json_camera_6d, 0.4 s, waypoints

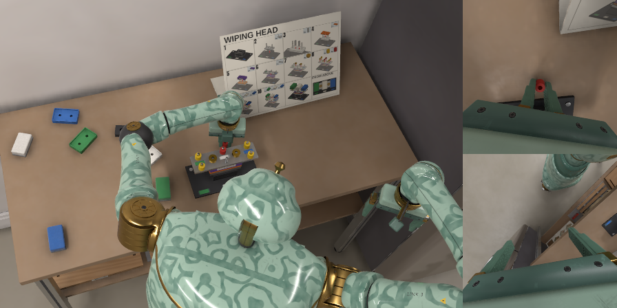R 395 162 1339, -9 50 86, -95 -30 7, 110. L -20 -36 1739, -8 50 86, 100 5 6, 18. Base. Camera 1506, 9 -50 -86
{"right": {"position": [0.395, 0.162, 1.339], "rotation": [-0.297, 0.813, -0.501, -0.950, -0.303, 0.072], "gripper": 0.110}, "left": {"position": [-0.020, -0.036, 1.739], "rotation": [0.012, -0.864, 0.503, 0.997, 0.049, 0.059], "gripper": 0.018}, "base": [0.000, 0.000, 0.000]}

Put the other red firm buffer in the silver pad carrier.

{"right": {"position": [0.395, 0.162, 1.338], "rotation": [-0.297, 0.814, -0.500, -0.950, -0.303, 0.072], "gripper": 0.110}, "left": {"position": [-0.010, -0.061, 1.632], "rotation": [-0.023, -0.865, 0.501, 0.996, 0.022, 0.085], "gripper": 0.015}, "base": [0.000, 0.000, 0.000]}
